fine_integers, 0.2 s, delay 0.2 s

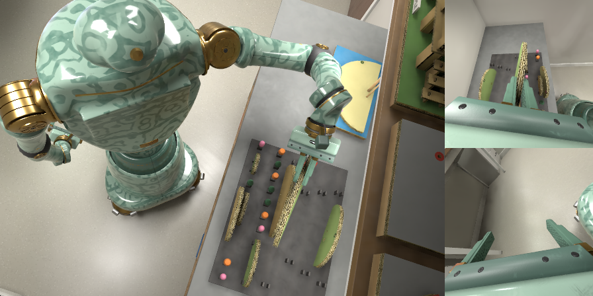R -215 -259 490, -81 25 -53, 53 71 -47, 110. L 472 295 1130, 57 -43 -70, -75 -61 -24, 11. Base. Camera 558 -64 1945, -27 24 -93, 42 90 11
-21515,-25930,49018,-9166,-19283,1667,11000,47189,29455,113029,24625,-13264,11590,1148,0,0,0

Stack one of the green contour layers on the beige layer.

-21514,-25950,49009,-9166,-19289,1667,11000,46834,37528,109258,24381,-16263,13743,878,-8,6,-3
